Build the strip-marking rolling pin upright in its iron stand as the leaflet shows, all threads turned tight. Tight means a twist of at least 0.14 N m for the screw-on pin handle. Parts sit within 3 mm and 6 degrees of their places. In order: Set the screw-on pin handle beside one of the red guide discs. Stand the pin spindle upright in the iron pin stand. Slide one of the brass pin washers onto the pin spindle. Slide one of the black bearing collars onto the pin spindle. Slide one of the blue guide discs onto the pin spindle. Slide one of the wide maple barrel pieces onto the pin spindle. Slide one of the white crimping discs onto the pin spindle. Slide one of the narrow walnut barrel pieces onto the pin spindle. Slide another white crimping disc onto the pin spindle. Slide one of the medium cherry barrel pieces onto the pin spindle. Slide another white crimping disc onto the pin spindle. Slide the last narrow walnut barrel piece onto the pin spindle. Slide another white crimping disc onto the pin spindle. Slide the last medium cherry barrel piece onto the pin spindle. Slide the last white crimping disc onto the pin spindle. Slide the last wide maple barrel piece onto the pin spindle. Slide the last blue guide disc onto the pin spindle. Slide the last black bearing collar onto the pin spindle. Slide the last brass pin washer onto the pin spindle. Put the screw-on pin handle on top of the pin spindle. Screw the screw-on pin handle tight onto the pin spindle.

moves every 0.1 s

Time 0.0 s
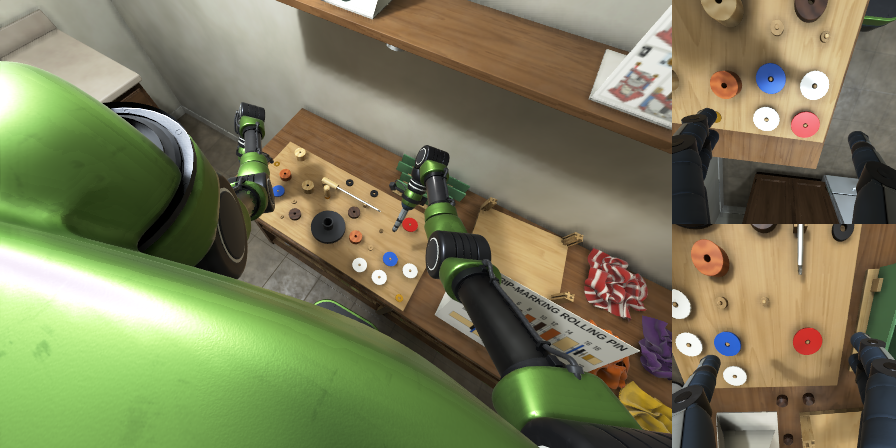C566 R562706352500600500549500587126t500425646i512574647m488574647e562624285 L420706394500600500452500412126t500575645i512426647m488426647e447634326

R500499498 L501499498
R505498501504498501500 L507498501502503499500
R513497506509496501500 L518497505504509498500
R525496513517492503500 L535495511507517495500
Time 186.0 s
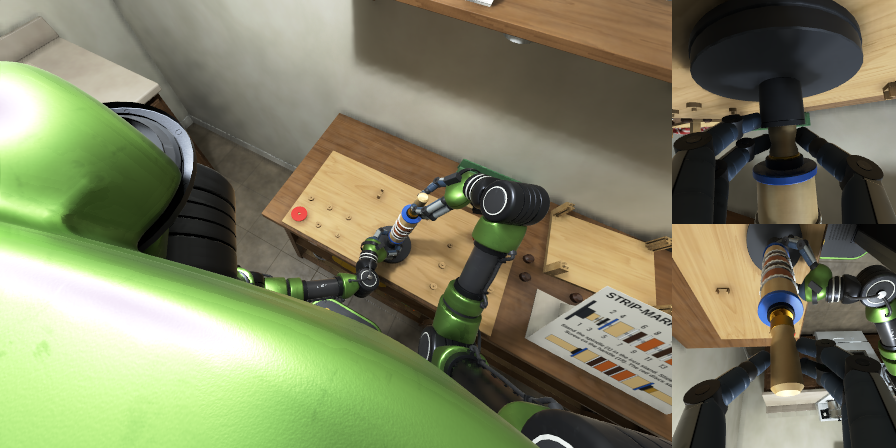C566 R554641328448584514473498404024t500479645i512519647m488520646e561650241 L552712328571547552449483584025t500519644i512471646m488482646e444652268

R501497501502465501500t500499500m500495500
R500498498502502500500t500501500i500497499m500499500
R499499495501537500500t500503499i500493499m500497499
R497499493500560500500t500507498i500491499m500496498
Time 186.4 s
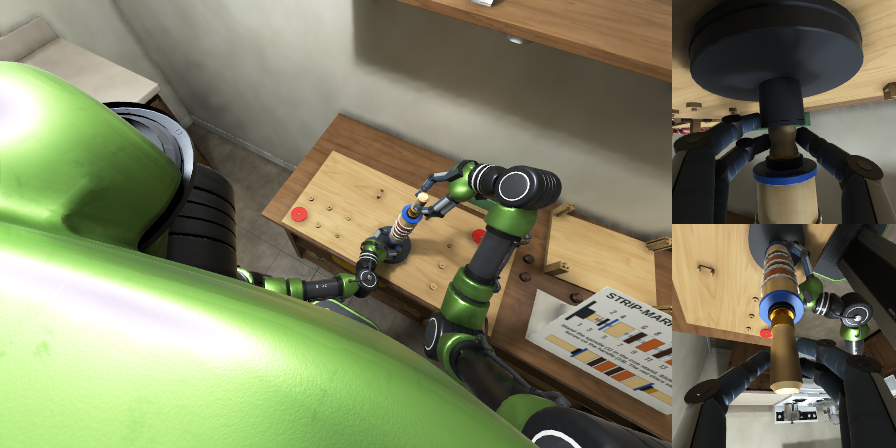C566 R554640328446584507487500401023t500479645i512519646m488518647e563649244 L551712328571547552449483585025t500519644i512471646m488482646e444652268

R497499492500571500500i500494499m500495498
R497499493501573500500t500508497m500495498
R497498495501574499500t500509497i500494498m500494498
R496498496501575499500
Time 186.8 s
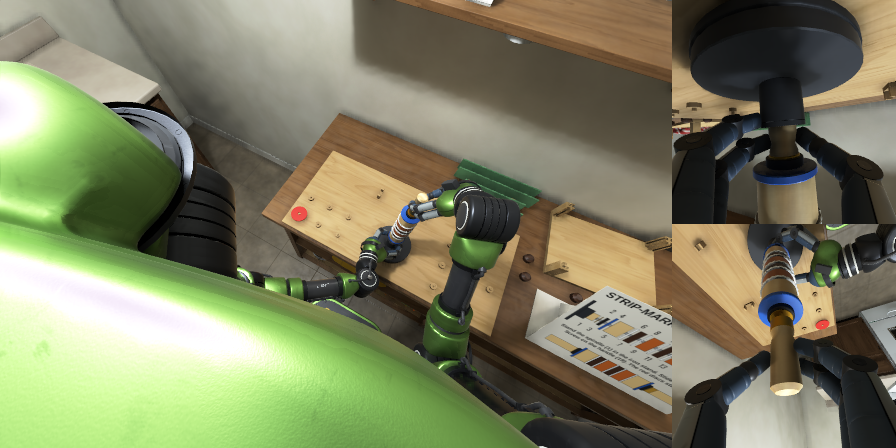C566 R554640327467584542420498440021t500480645i512518647m488518646e556653231 L552712329571547552449483584025t500519644i512472646m488482646e444652269

R495498497501576498500m500495498
R495497497502562498500t500504499i500497499m500497499
R496497498502537499500t500499500i500500501m500501500
R499498499501501499500t500498500i500502500m500502500
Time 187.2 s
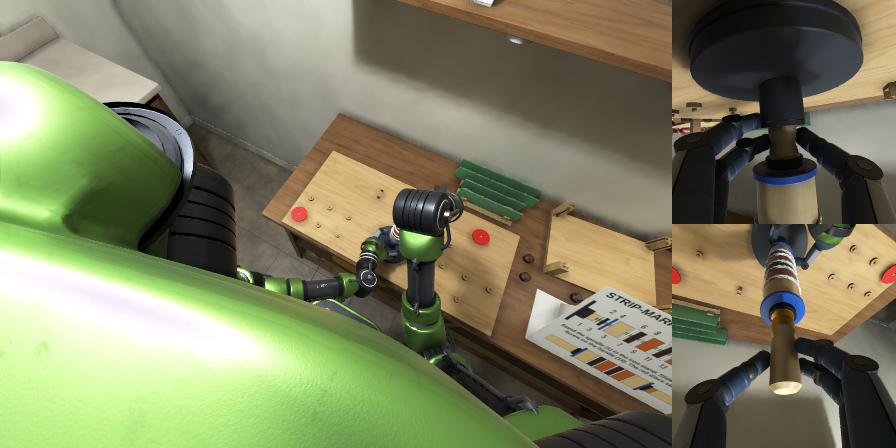C566 R554640327503584555400500506022t500479645i512519647m488518646e550652236 L552712328571547552449483585025t500519644i512471646m488482646e445652268

R503499500499466500500t500497500i500503500m500503500
R505500500499442500500t500497500i500504500m500504500
R506500501500430500500t500496500i500505500m500505500
R504499502501427501500t500498500m500504500
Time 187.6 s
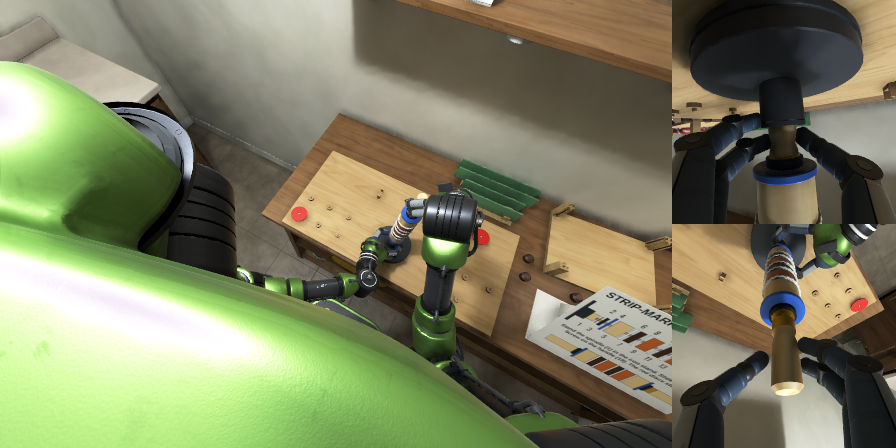C566 R554641327478585548409499459030t500475645i512523647m488522647e554652231 L552712329571547552449483584025t500519644i512472646m488482646e444652269

R503497503502426501500t500501500i500499500m500499500
R502497505502425501500t500510500i500494500m500495500
R502497505502425501500t500510500m500490500
R502497504502438501500t500505500i500494500m500495500
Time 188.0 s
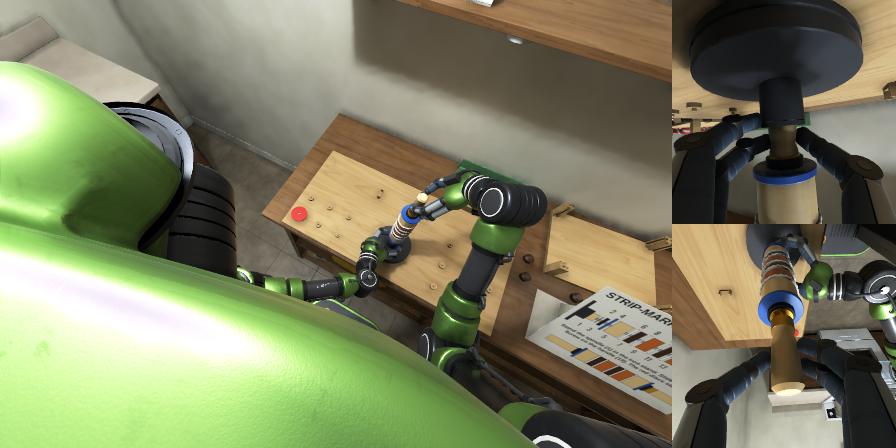C566 R554641328449584515469498405023t500481646i512521647m488520647e561650241 L552712328571547552449483584025t500519644i512472646m488482646e444652268

R502497502502459501500t500501500i500497499m500500499
R500497498502494500500t500504498i500495498m500499499
R499498495501530500500t500508497i500493497m500496498
R498499493501557500500t500510496i500492497m500494498
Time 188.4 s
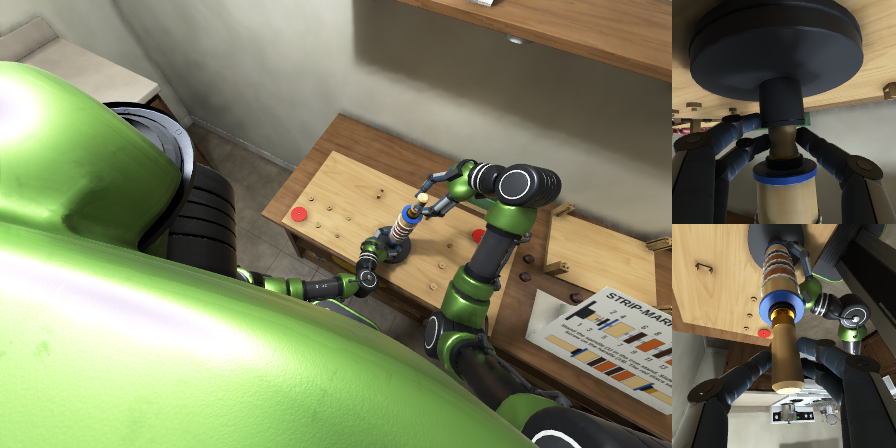C566 R554640328446584505490499400022t500481645i512520647m488519646e563649245 L551712328571547552449483585025t500519644i512472646m488482646e444652268

R498499492501570500500t500509497
R497498493501573499500i500492498m500494498
R497498494501574499500
R496498496501575499500
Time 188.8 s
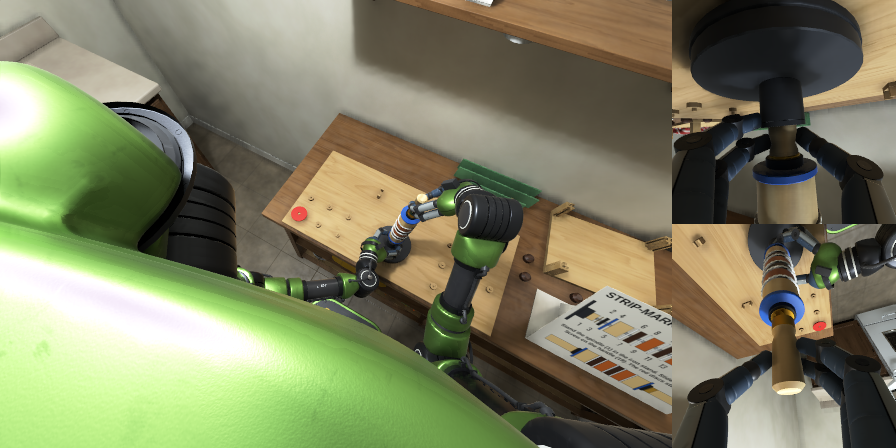C566 R554640327461584537430499429021t500482645i512520647m488519646e556652231 L552712329571547552449483584025t500519644i512472646m488482646e444652269

R496498497501576499500
R495497498502566499500t500505499i500495499m500497500
R496497498t500501500i500499500m500499500
R497498498501519499500t500499500i500501500m500501500
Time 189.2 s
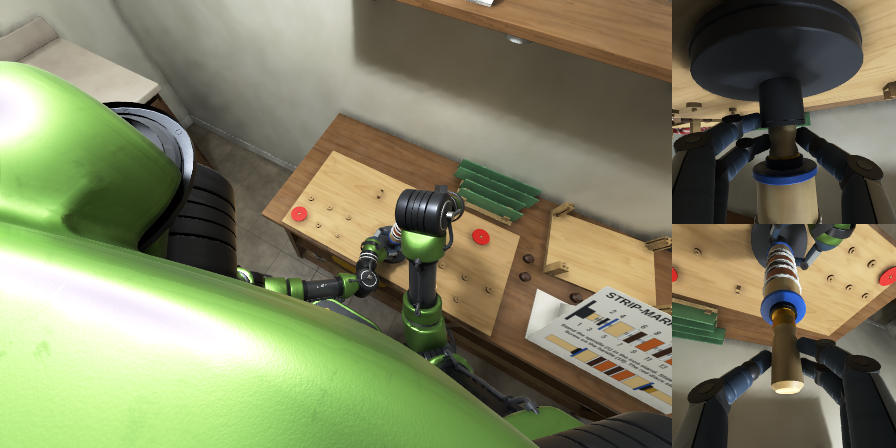C566 R554640327502584555400500504022t500481646i512521647m488519647e551652236 L552712328571547552449483585025t500519644i512472646m488482646e444652268

Rt500498500i500503500m500503500 Lt500476489m500526486
R500499498t500497500i500504500m500504500
Rt500494500i500505500m500505500
Ri500502500m500503500
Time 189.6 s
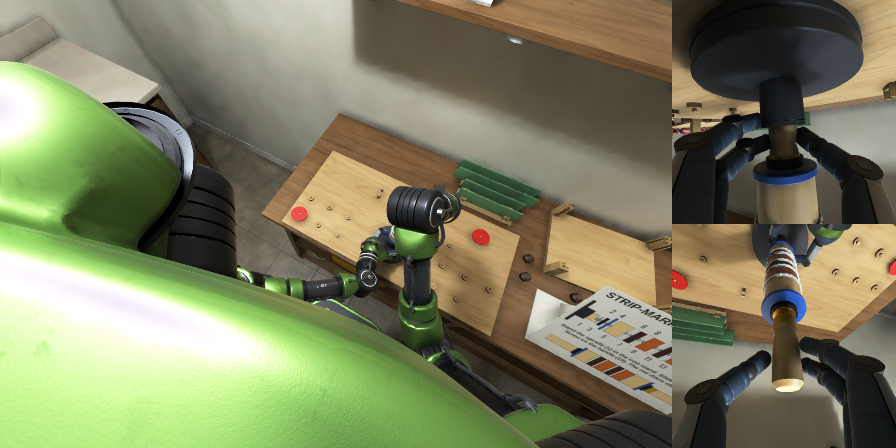C566 R554640327505584555400500509029t500477646i512525647m488523647e550651237 L552712328571547552449483584025t500519644i512472646m488483646e444652268

Rm500502500
R499499499500497500500m500501500
R501500499499479500500
R503500500499456500500
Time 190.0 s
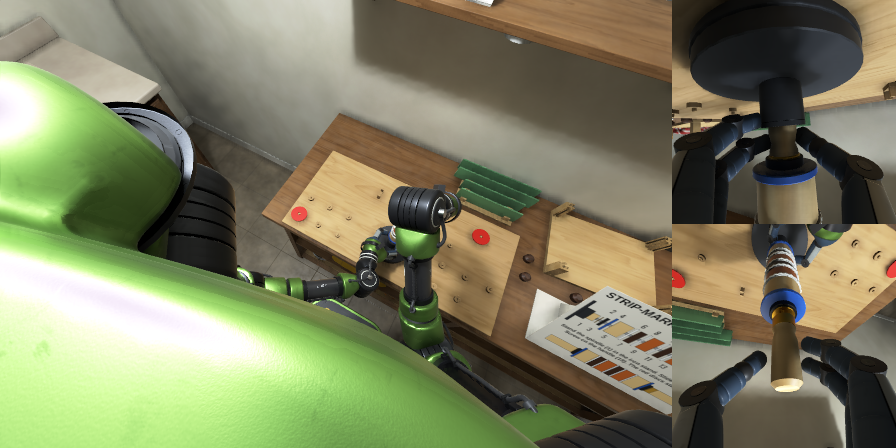C566 R554640327504584554400500507034t500474646i512525647m488525647e550652236 L552712328571547552449483585025t500519644i512472646m488482646e444652268

R505499501499438501500
R505498501501429501500
R504498502502426501500
R503497504502425501500t500504499i500495499m500497500
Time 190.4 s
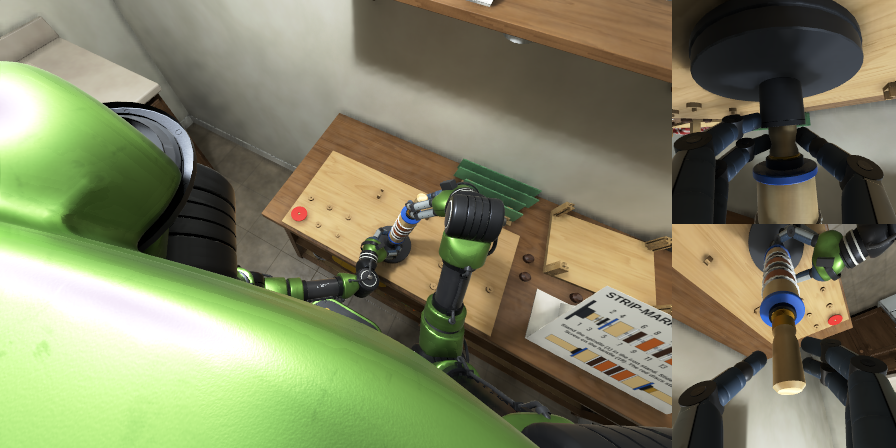C566 R554640328469585543417498444034t500474646i512525647m488525647e556652232 L552712329571547552449483584025t500519644i512472646m488483646e444652269

R502497505502425501500t500511500i500494500m500489500
R502497505502428501500i500494500
R502497503502444501500t500505500i500494500m500495500
R501497501502468501500i500497499m500499499
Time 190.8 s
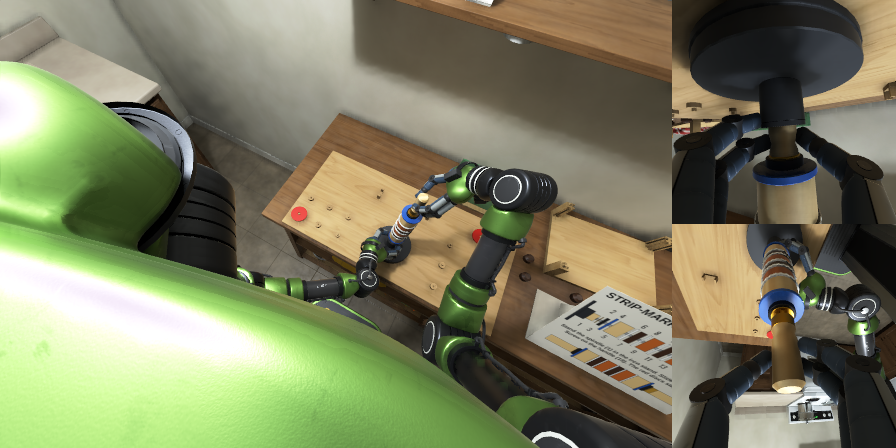C566 R554640328447584507484498401021t500481646i512522648m488518647e563649246 L552712328571547552449483584025t500519644i512472646m488482646e444652268

R499498498501505501500t500504498i500493498m500498499
R498499495501539500500t500508496i500492497m500496498
R498499493500562500500t500509496i500491497m500495498
R498499492501572499500t500509497i500490497m500494498
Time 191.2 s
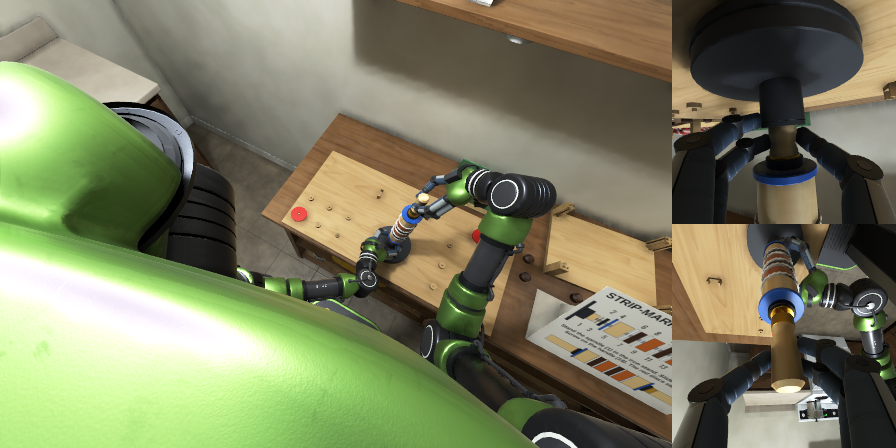C566 R554640328448584516468499405020t500482645i512521647m488517646e560651240 L552712328571547552449483585025t500519644i512472646m488482646e444652268

R497498493501574499500m500495499
R497498495501574499500
R496498496501575499500
R496498497501576498500i500491498m500496499
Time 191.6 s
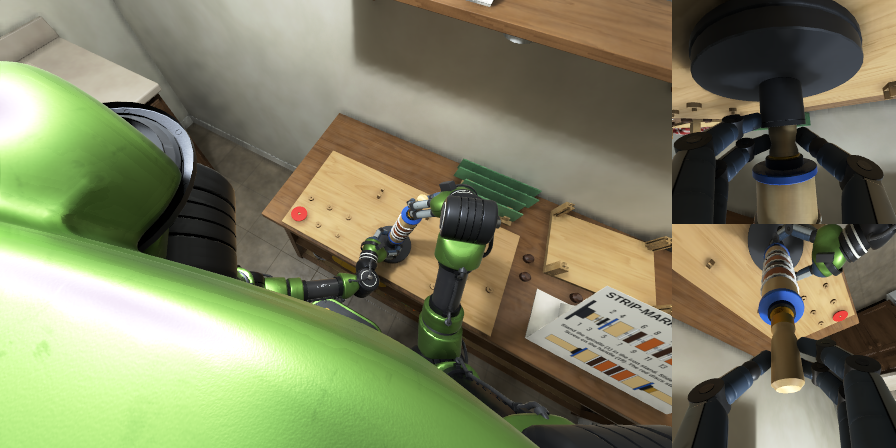C566 R554640327477584548409498459019t500482645i512521647m488516646e554652231 L552712329571547552449483584025t500519644i512472646m488482646e444652269

R496497497501559498500t500504499i500496499m500498500
R497497498501534498500t500499500i500501500m500501500
R500498499501497499500t500498500i500502500m500502500
R503499500500464500500t500497500i500503500m500503500
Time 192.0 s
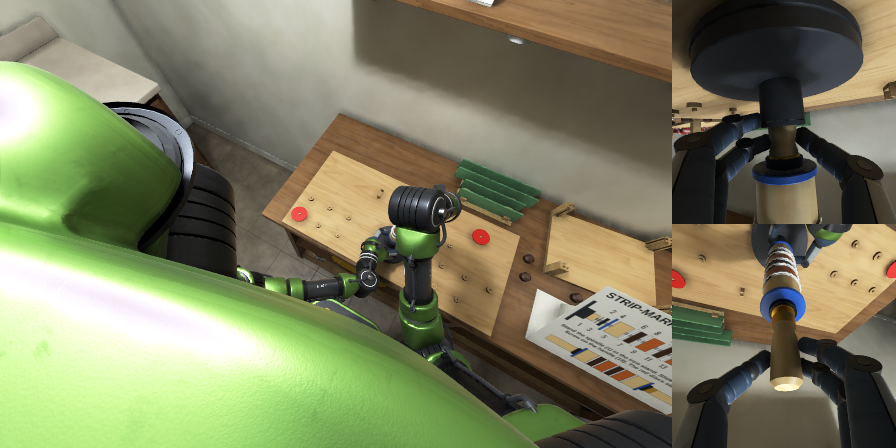C566 R554640327504584554400500507022t500480646i512522647m488517647e550651236 L552712328571547552449483585025t500519644i512472646m488482646e445652268

R505500500499441501500t500497500i500504500m500504500
R505499501500430501500t500495500i500504500m500507500
R504498502501426501500
R503497504502425501500t500502500i500496499m500498500
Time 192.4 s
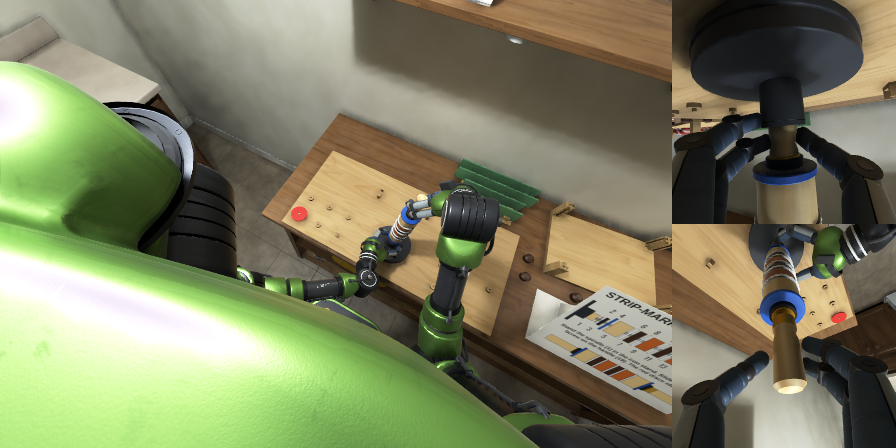C566 R554640328467585541420498440032t500475646i512526647m488523647e555652232 L552712329571547552449483584025t500519644i512472646m488482646e444652269

R502497505502425501500t500505500i500488499m500495500
R502498505502426501500
R502497504503440501500t500505500i500501500m500495500
R502497502502461501500t500501500i500500499m500498500
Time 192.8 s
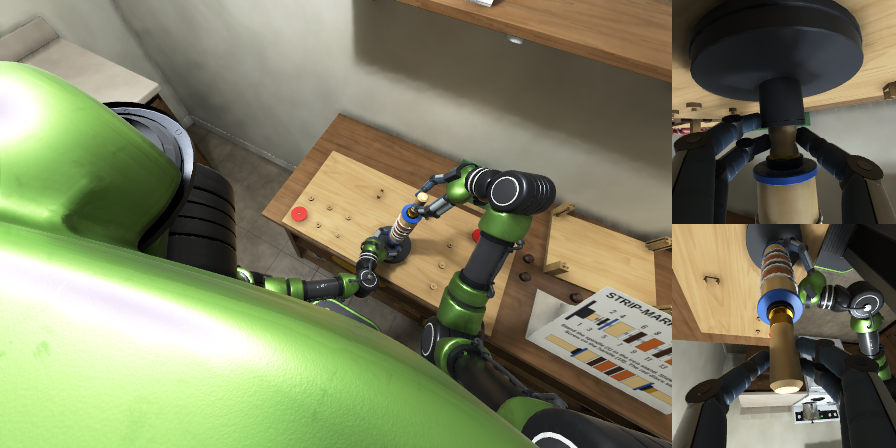C566 R554640328447584509480498402023t500479646i512520647m488519647e563649245 L552712328571547552449483584025t500519644i512472646m488482646e444652268

R500498499502498501500t500504498i500495498m500498499
R499499495500534500500t500506497i500489497m500496498
R498499493500559500500t500506498i500491498
R498499492500570499500
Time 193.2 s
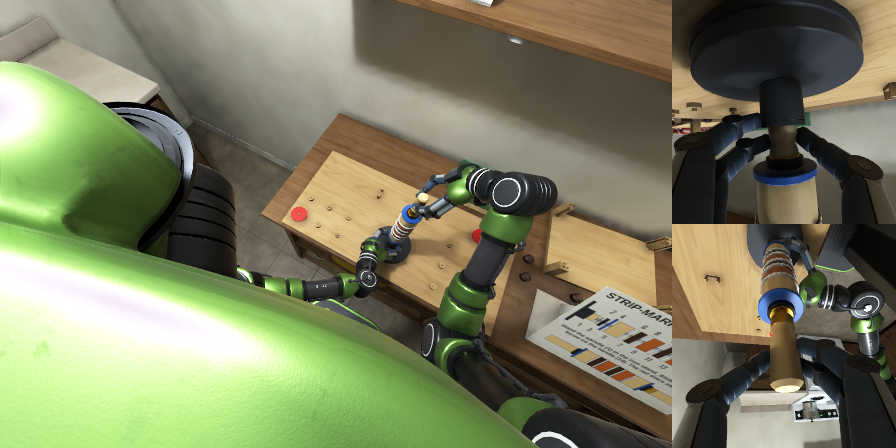C566 R554640328447584510480499402021t500481645i512520647m488517646e561650241 L551712328571547552449483585025t500519644i512472646m488482646e444652268

R498499493501573499500t500507498m500497499
R497499495501574499500t500508497i500492498m500496499
R496498496501575499500
R496498497501576498500i500491498
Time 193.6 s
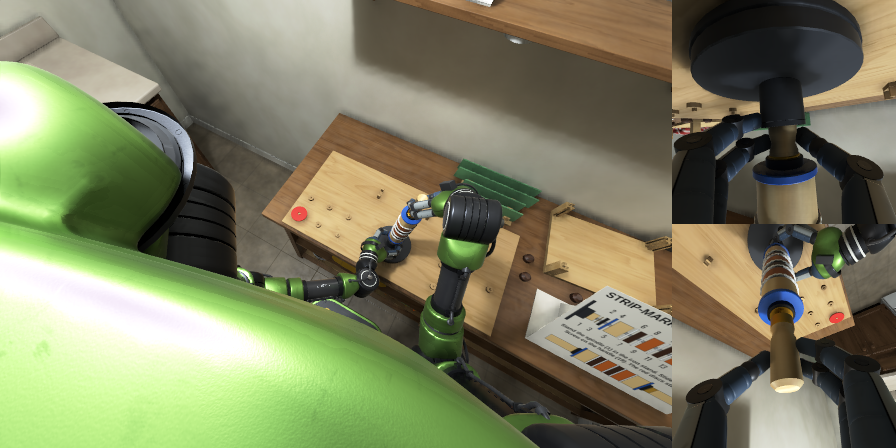C566 R554640327475585547410498456020t500481645i512520647m488516646e554652231 L552712329571547552449483584025t500519644i512472646m488482646e444652269

R496497498502564498500t500504499i500495499m500498500
Rt500500501i500499500m500501500
R499498499501505499500t500498500i500501500m500502500 Lt500476490m500527486
R503499499499469500500t500498500i500503500m500503500
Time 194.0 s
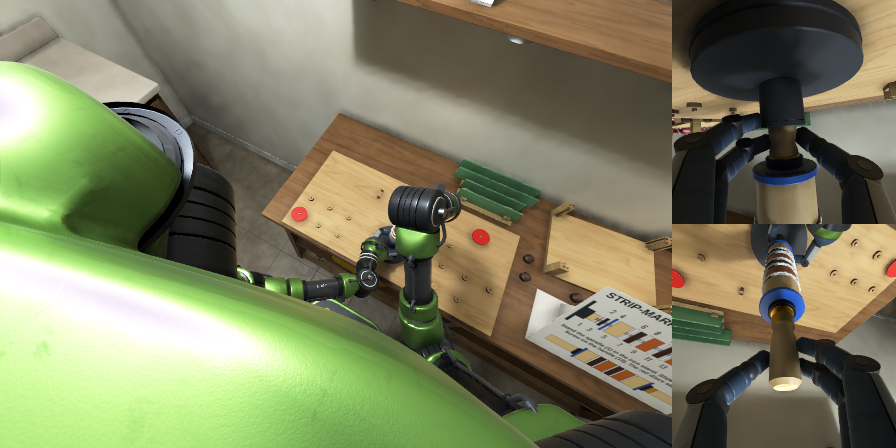C566 R554640327504584554400500507022t500479646i512520647m488517646e550651236 L552712328571547552449483585025t500519644i512472646m488482646e445652268

R505500499499444500500t500497499i500504500m500504500
R506500500500431501500t500496500i500505500m500506500
R504498502501427501500i500503500m500506500
R503497504502426501500
